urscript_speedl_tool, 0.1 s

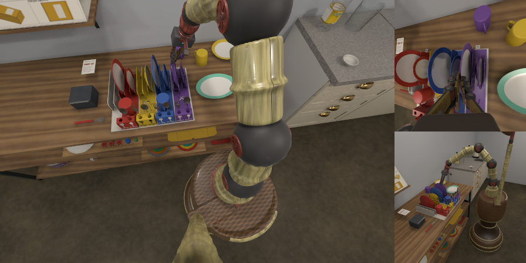R -117 615 676, -38 90 19, 91 34 23, 3. Base. Camera 837, 0 92 40, 100 0 0

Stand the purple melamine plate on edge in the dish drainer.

speedl(in_tool([-0.002, 0.007, 0.005, 0.00, 0.00, 0.00]), a=5)
rq_move(255)
set_base([0.000, 0.000, 0.00])
